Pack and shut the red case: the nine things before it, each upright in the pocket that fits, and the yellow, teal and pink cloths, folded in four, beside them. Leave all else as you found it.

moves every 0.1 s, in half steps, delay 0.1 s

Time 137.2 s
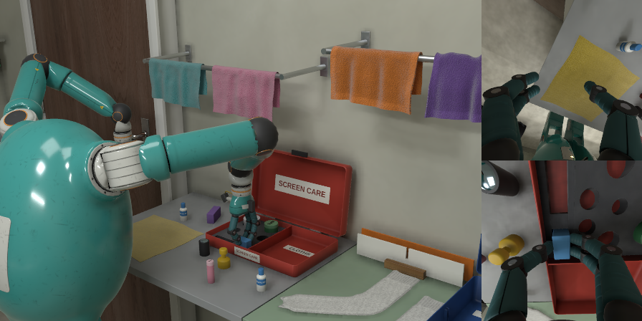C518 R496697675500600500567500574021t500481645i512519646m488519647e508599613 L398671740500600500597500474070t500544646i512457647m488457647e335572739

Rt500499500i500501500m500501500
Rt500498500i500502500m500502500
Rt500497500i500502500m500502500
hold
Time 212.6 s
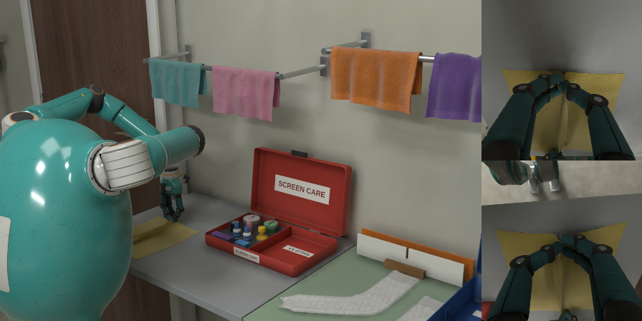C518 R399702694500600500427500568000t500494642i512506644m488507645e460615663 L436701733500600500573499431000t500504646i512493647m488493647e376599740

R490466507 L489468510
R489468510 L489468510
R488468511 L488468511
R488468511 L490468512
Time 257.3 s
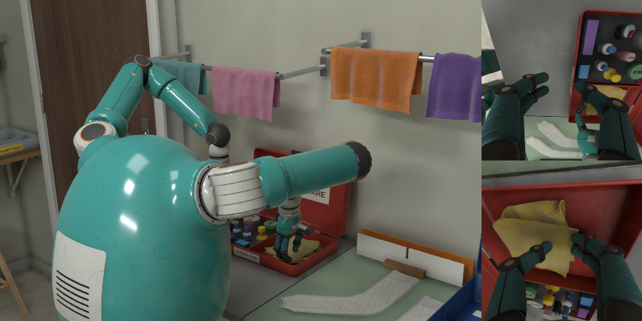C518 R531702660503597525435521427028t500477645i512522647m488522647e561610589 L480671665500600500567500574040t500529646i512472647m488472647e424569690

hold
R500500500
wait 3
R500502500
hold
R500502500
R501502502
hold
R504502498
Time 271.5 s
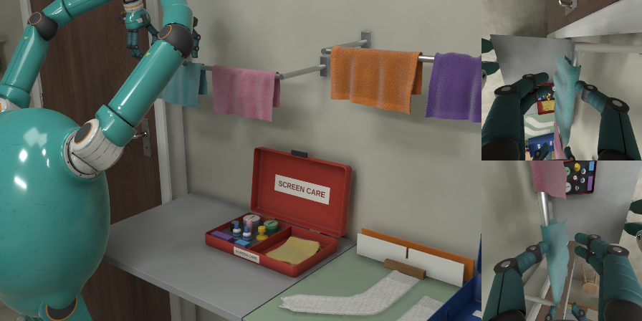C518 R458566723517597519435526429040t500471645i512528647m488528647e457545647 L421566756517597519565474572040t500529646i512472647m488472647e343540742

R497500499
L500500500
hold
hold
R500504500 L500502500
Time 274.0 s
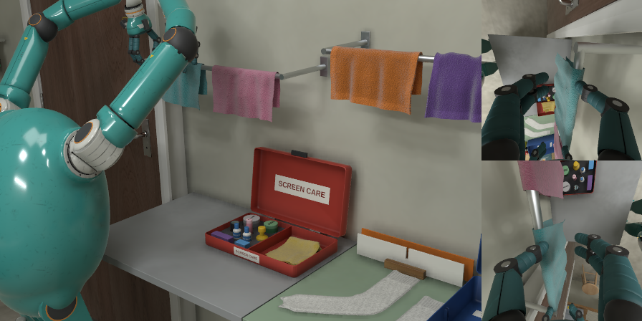C518 R458571723517597519435526429040t500471645i512528647m488528647e460547645 L422570757517597519565474572040t500529646i512472647m488472647e342541744

R500502500
hold
R501502502
hold
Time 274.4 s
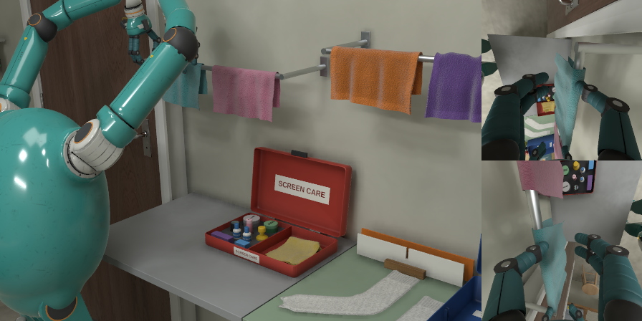C518 R458571722517597519435526429040t500471645i512528647m488528647e460547645 L422570757517597520565474572040t500529646i512472647m488472647e342541744

hold
hold
Rt500499501
hold
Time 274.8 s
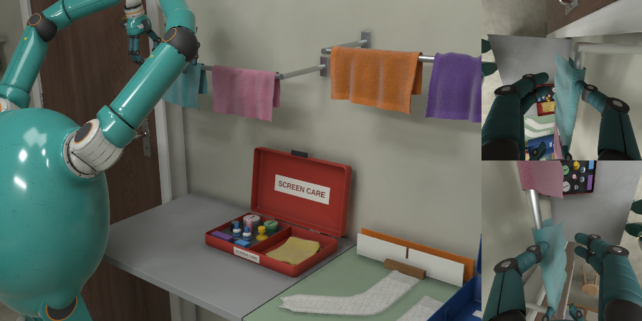C518 R458571723518597519435526429039t500472645i512528647m488528647e460547645 L422570757517597520565474572040t500529646i512472647m488472647e342541744

Rt500498501 Lt500499500
hold
L501502502
R503500501
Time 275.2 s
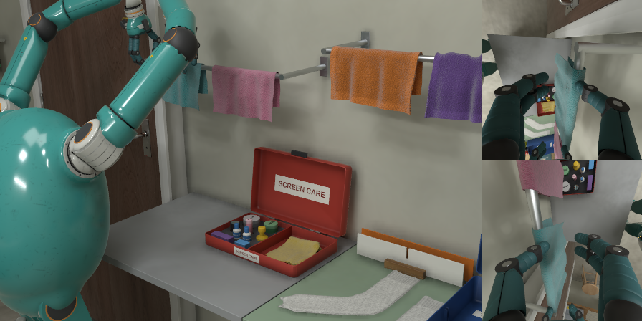C518 R458571723518597519435526429039t500472646i512528647m488528647e460547645 L422570757517596520565474572040t500529646i512472647m488472647e342541744

R504498503t500497501 L502502504
R505498506
R505500506 L504502503
R505502506t500496500 L504500504
R506502508
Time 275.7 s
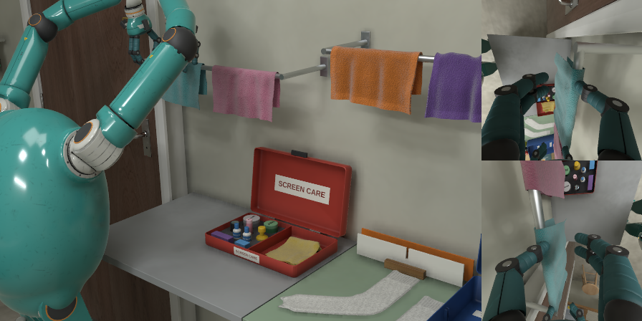C518 R458571723518596520435526428038t500472646i512528647m488528647e460547646 L422570757517596520565474572039t500529645i512472647m488472647e343541744

R506502508 L504502503
R505500506 L504502503
R504500504 L502502504
R504500504 L502500504t500501500
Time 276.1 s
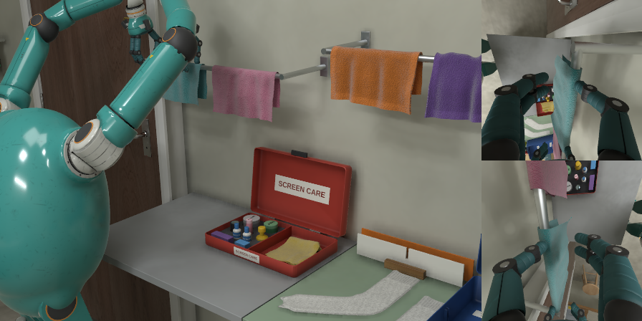C518 R459571725518596519435526429042t500469646i512528647m488528647e459547647 L423570758517597519565474572039t500529645i512472647m488472647e343541744

R504502504t500501500
R504504504t500502500 L504502503
R505504506
R505504506t500502500 L502502504
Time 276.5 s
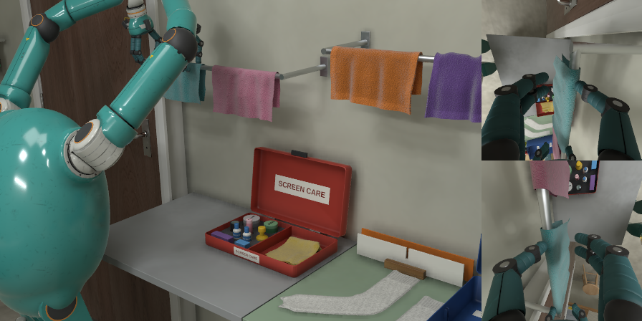C518 R460571725518597519435526429042t500469646i512528647m488528647e459547648 L423571758517597519565474572040t500529645i512472647m488472647e344542744

R504504504t500502500 L502504504
R504504503 L502504504
Rt500502500 L501504502
R501502502
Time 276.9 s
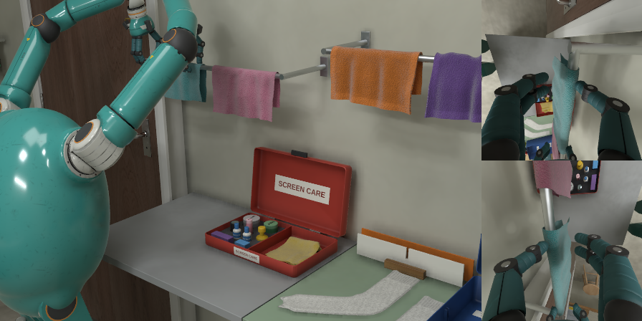C518 R461571726518597519435526429040t500470646i512528647m488528647e459548649 L424571759517597519565474572040t500530645i512472647m488472647e344542744

L500502500
L501504502t500499500
hold
L500502500
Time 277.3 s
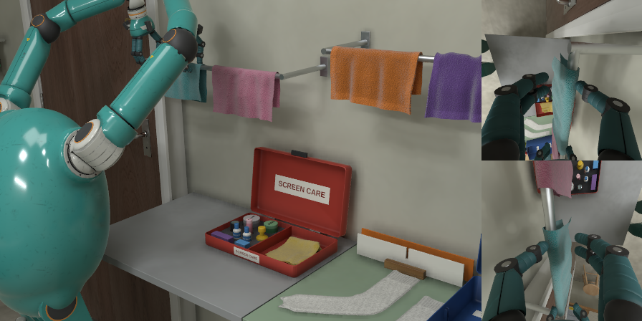C518 R461571727518596519435526429040t500471646i512528647m488528647e459548649 L424572759517597519565474572041t500530645i512472647m488472647e344542744

hold
hold
Lt500498500
R499500498 L499500498
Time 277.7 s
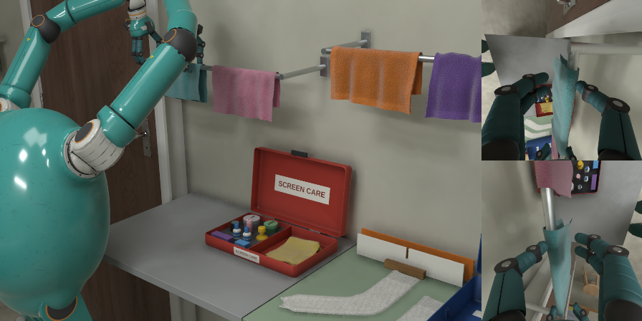C518 R461571727518596519435526429040t500471646i512528647m488528647e459548649 L424572759517597519565474572041t500530646i512472647m488472647e344542744

Rt500502499
R496500497 L498498496
R496498496 L497500495t500497500
R496500496 L496500496
R496502497 L496500496t500496499
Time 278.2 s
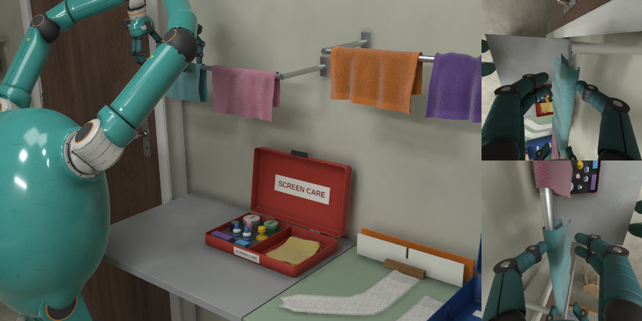C518 R461571726518596519435526429040t500471645i512528647m488528647e459548649 L424571759517597520564474572041t500531646i512472647m488472647e344542744

R498502496t500502500 L496502496
R499502498 Lt500495499
Rt500503500 L499504498t500494499
hold
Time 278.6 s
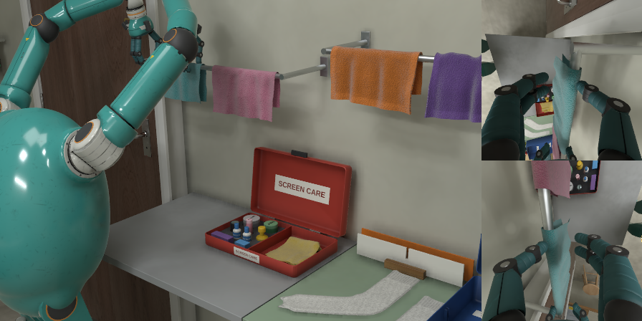C518 R461571726518596520435526429041t500470645i512528647m488528647e460548648 L423571758518596520564474572042t500532646i512472647m488472647e343542744

Lt500493499
Rt500504500
hold
Lt500493499
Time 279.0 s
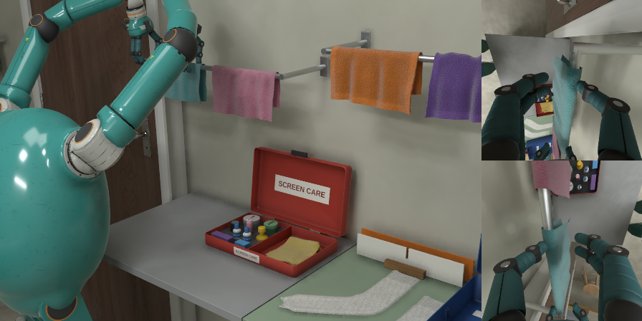C518 R461571726518596520435526429041t500470645i512528647m488528647e460548648 L423571758518596520564473572041t500531646i512472647m488472647e343542744

Lt500493498
hold
L498502496t500493498
R500500500 L499500498t500493499
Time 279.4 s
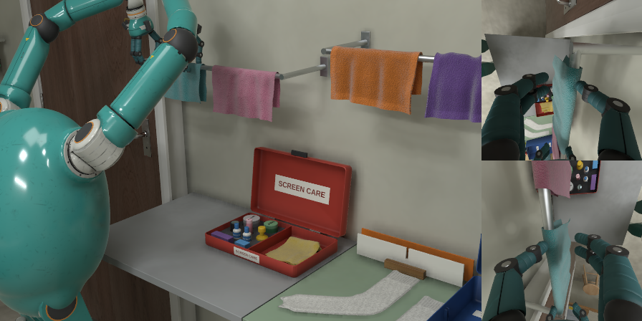C518 R461571726518596520435527429040t500470646i512528647m488528647e460548648 L423571759518596520564473572041t500530645i512472647m488472647e343542744

R501498502t500504499 L502498499t500493499
R504496504 L504500504
R506498508 L508500507
R509500509t500499500 L510502511498502501500t500499500
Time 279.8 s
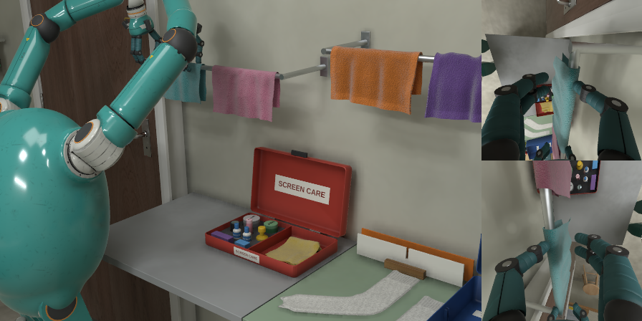C518 R461571726518597519435526429038t500472645i512528647m488528647e459548649 L423571759518596520564474572036t500526645i512472647m488472647e344542744

R510502511t500497501 L511504512
R510502511498500501500 L510502511t500504501
R507502510t500500501i500499500m500498500 L509502509t500503501i500502500m500502500
R505506506t500501500 L506504508t500503501
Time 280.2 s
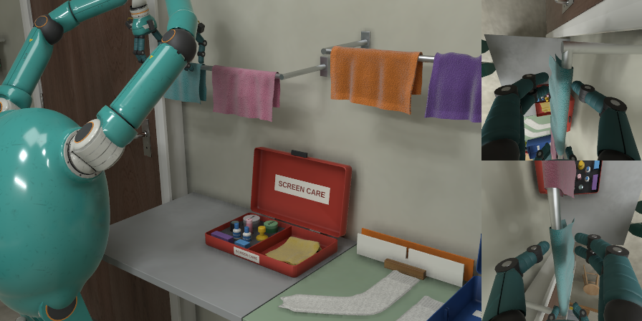C518 R463571728517597519435525428039t500472646i512528647m488528647e458548651 L426571761517597519565475571035t500525645i512472647m488472647e347543744

R504508503m500499500 L504508504t500500501m500501500
R500508500t500505498i500496499m500496499 L503508501t500496499i500503499m500503499
R500506500t500501500i500498500m500499500 Lt500499500i500501500m500501500
Rm500499500 L498502501m500501500
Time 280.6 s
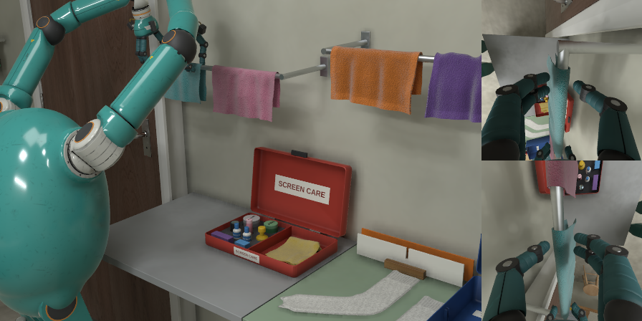C518 R464572729517597518435525428037t500473646i512527647m488526647e458549652 L427572762517597519565475571036t500527646i512474647m488474647e348544744

hold
hold
L500500500499500503500
hold
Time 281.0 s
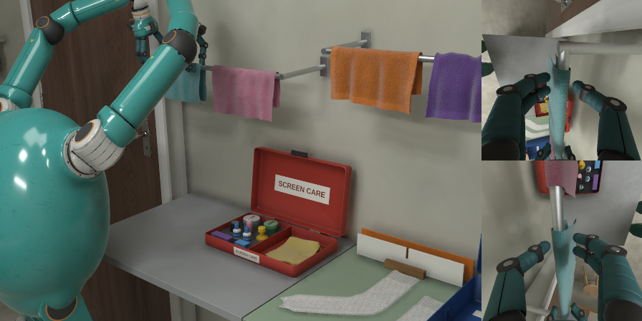C518 R464572729517597519435525428034t500473646i512525647m488525647e459549652 L426572762517597519565474571034t500526645i512475647m488475646e347544744

L502502499500500500500
hold
hold
hold
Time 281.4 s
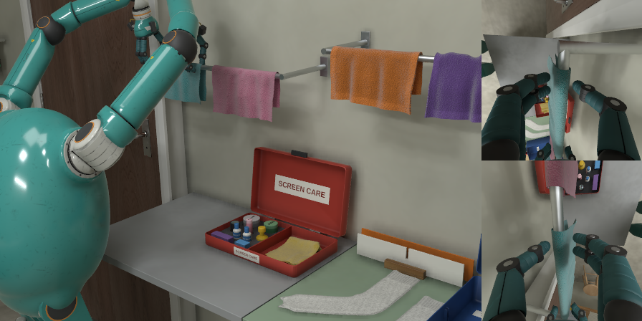C518 R464572729517597519435525428034t500473646i512525647m488525647e459549652 L427572762517597519565475571034t500526645i512475647m488475646e348544744

hold
hold
R500502500 L501502502
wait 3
Rt500506500i500495500m500495500 Lt500495500i500505500m500505500
hold
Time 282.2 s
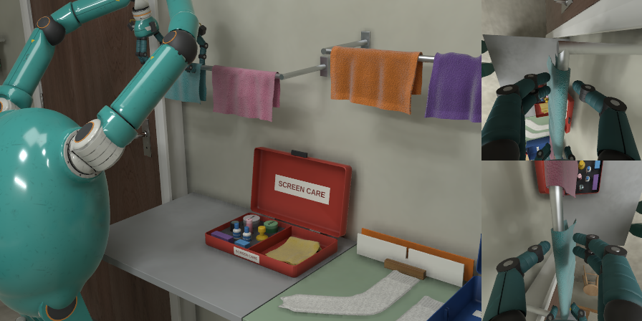C518 R464573729517597519435525428034t500473646i512525647m488525647e459549652 L427573762517597519565475571034t500526645i512475647m488475646e348544744

Rt500506500i500495500m500495500 Lt500495500i500506500m500505500
Rt500506500i500495500m500495500 Lt500495500i500506500m500505500
Rt500506500i500495500m500495500 Lt500495500i500506500m500505500
R500500500t500506500i500495500m500495500 Lt500495500i500506500m500505500
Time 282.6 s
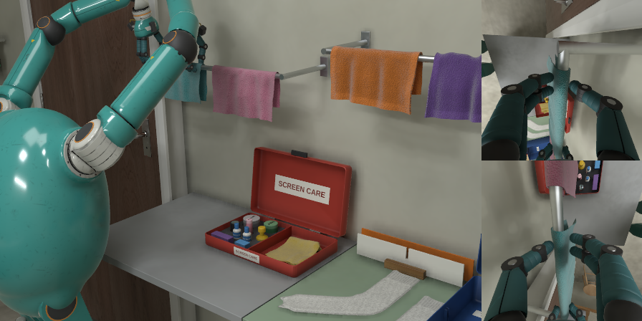C518 R464573729517597519435525428023t500480646i512519647m488519647e459549652 L427573762517597519565475571022t500520645i512481647m488481646e348544744

Rt500502499i500495500m500495500 Lt500495500i500506500m500505500
Ri500495500m500495500 Lt500494500i500506500m500505500
Ri500494500m500495500 Lt500499499i500508499m500506500
Ri500494500m500495500 Li500503499m500507500
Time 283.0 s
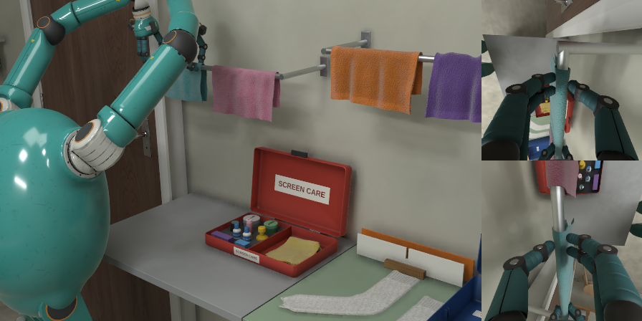C518 R464572729517597519435525428017t500480646i512514647m488514647e459549652 L427572762517597519565475571016t500518647i512484648m488484647e348544744

Ri500493499m500494499 Lm500508499
Ri500492499m500493499 Lm500508498
Rt500503499i500497499m500493499 Li500504499m500505498
Rt500503499m500496499 Lt500493498i500507498m500508497
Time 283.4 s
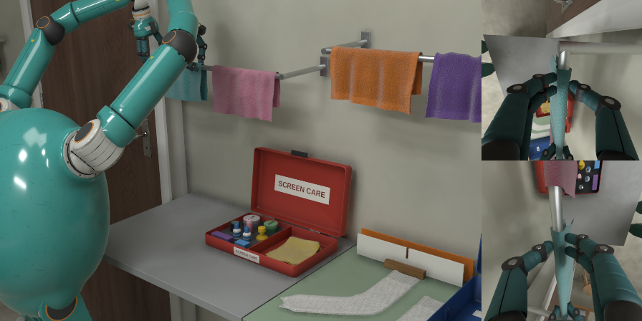C518 R463572729517597518435525428016t500479646i512512648m488511647e459549652 L426573762517597519565475571016t500519646i512485648m488486648e348544744

Rt500507498i500493497m500495498 Lt500489496i500510496m500511495
Rt500511496i500490496m500492496 Lt500487495i500511496m500513495
Rt500514495i500487495m500489495
Rt500514495
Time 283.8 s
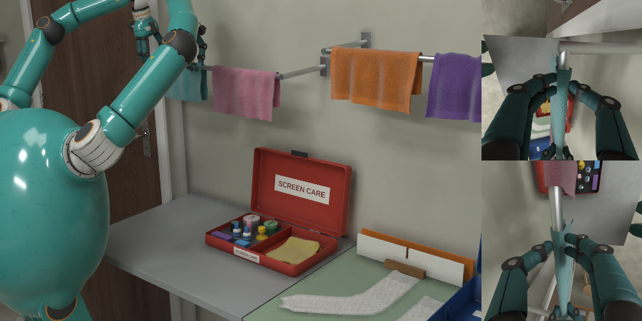C518 R463572729517597518435525428016t500479646i512512648m488511648e459549652 L426573762517597519565475571016t500519646i512486648m488487648e348544744

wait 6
L501500502
L501498502
R501498502 L501496502
R501496502 L500494500
R501494502 L500494500
